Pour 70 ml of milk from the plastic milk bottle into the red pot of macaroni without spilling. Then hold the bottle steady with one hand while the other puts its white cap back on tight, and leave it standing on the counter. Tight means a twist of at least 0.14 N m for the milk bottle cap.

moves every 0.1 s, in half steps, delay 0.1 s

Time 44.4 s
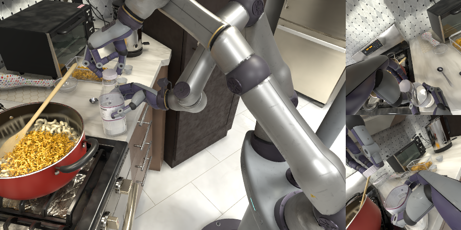C539 R458620404413535465463500593068t517505637i526590638m506589638r485588634 L459588405500600500599500517034t516476637i524427638m505425638r489472571

Rr500499500
hold
hold
hold
hold
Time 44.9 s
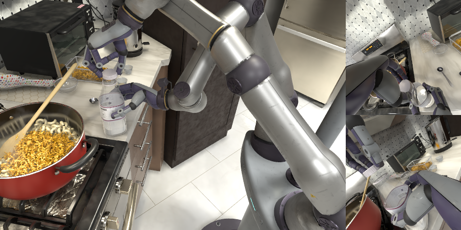C539 R458620404413535465463500593068t517505637i526590638m506590638r485588634 L459588405500600500599500517034t516476637i524427638m505425638r489472571

hold
hold
hold
hold
hold
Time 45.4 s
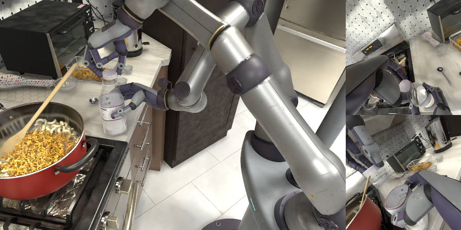C539 R458620404413535465463500593068t517505637i526590638m506590638r485588634 L459588405500600500599500517034t516476637i524427638m505425638r489472571

hold
hold
hold
Li499512497m500510496
hold
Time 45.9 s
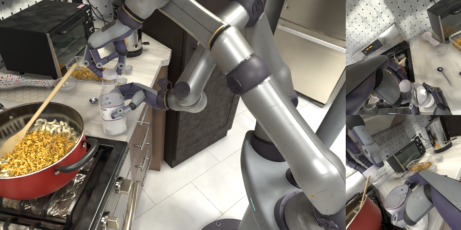C539 R458620404413535465463500593068t517505637i526590638m506590638r485588634 L459588405500600500599500517034t516476637i524427638m506425638r489472571

hold
hold
hold
hold
hold
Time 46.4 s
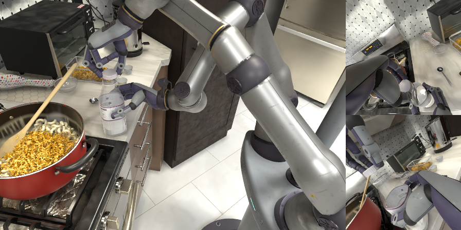C539 R458620404413535465463500593068t517505637i526590638m505590638r485588634 L459588405500600500599500517034t516476637i524427638m505425638r489472571

hold
hold
hold
hold
hold
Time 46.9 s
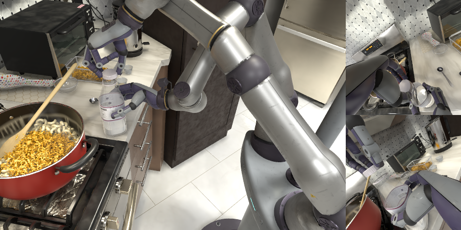C539 R458620404413535465463500593068t517505637i526590638m506590638r485588634 L459588405500600500599500517034t516476637i524427638m505425638r489472571

hold
hold
hold
hold
hold
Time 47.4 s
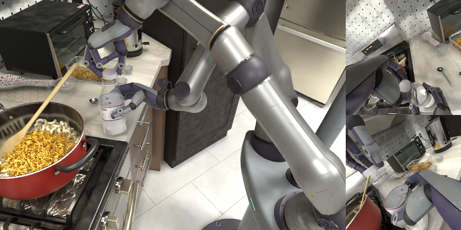C539 R458620404413535465463500593068t517505637i526590638m505590638r485588634 L459588405500600500599500517034t516476637i524427638m506425638r489472571

hold
hold
hold
hold
hold
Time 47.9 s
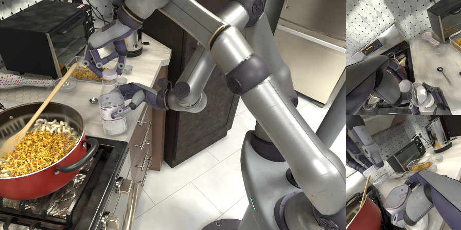C539 R458620404413535465463500593068t517505637i526590638m506590638r485588634 L459588405500600500599500517034t516476637i524427638m506425638r489472571

hold
hold
Rt500507500i500497500m500498499 L498500498502502502500
Rt500514500i499493500m500496499r500498499 L500502498502506504500
Rt501521499i499490499m500493498r500497499 L504504498502508506500
